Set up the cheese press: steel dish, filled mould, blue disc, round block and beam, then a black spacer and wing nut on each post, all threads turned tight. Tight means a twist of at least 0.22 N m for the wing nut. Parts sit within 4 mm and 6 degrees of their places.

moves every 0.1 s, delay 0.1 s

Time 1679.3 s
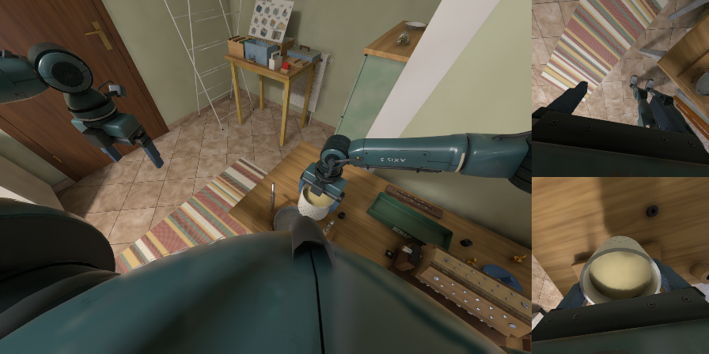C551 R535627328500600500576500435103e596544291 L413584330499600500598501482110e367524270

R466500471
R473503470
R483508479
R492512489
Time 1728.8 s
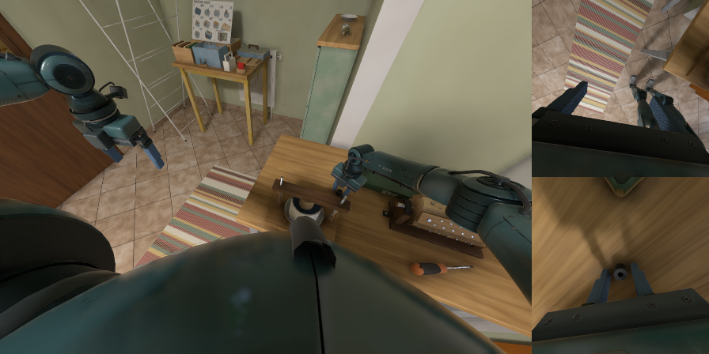C551 R573656353500600500562500422037e589567289 L413585330499600500598501482110e367524270

R500500500500500500495
hold
R500500500500500500495
R499500500500500500495
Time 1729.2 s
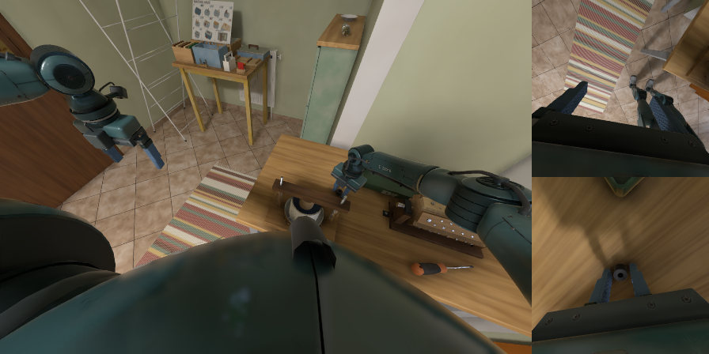C551 R573656353500600500562500422030e589567289 L413585330499600500598501482110e367524270

R499500500500500500495
R500500500500500500495
R500500500500500500495
R500500500500500500495
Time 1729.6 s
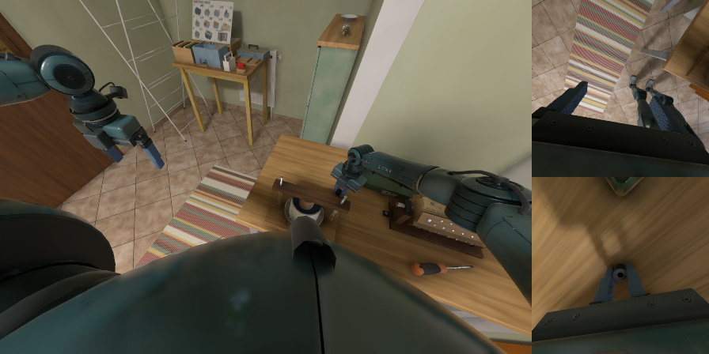C551 R573656353500600500562500422022e589567289 L413585330499600500598501482110e367524270

hold
R500500500500500500495
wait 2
R499488500
R495474499500499500500
R486465496500496500500
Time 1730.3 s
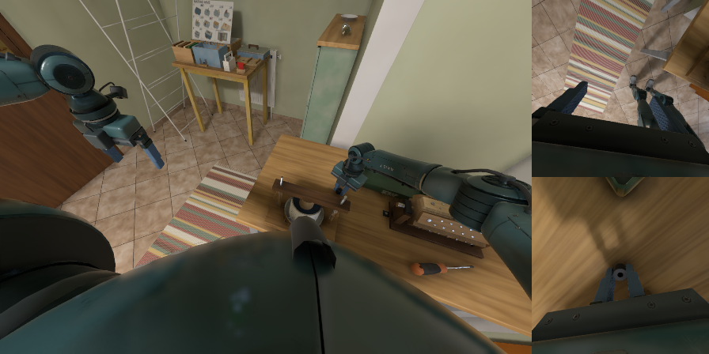C551 R572652353500600500562500422021e590566288 L413585330499600500598501482110e367524270

R475461493500494500500
R467461491500492500500
R462464490499491500500
R460466490499491500500
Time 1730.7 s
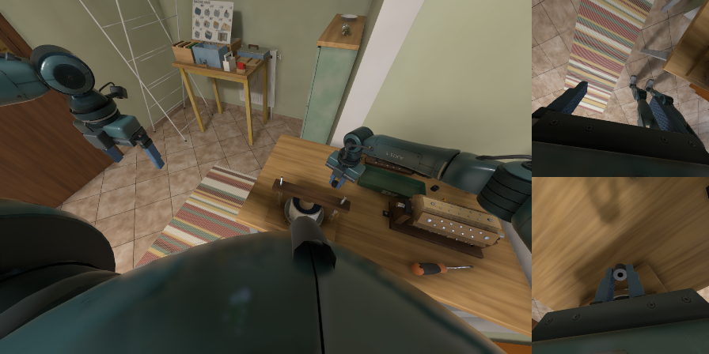C551 R560635350501600501570500429021e596558288 L413585330499600500598501482110e367524270

R459466490499491500500
R460466489499490500500
R460467490500490501500
R460467490500490501500
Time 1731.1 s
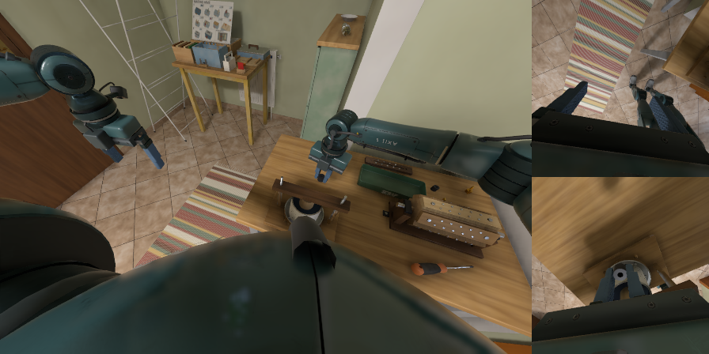C551 R542620346501600501580500440021e593551292 L413585330499600500598501482110e367524270

R460466490499490500500
R460466490499491500500e479481513
R460467490500491500500
R461469490500490500500
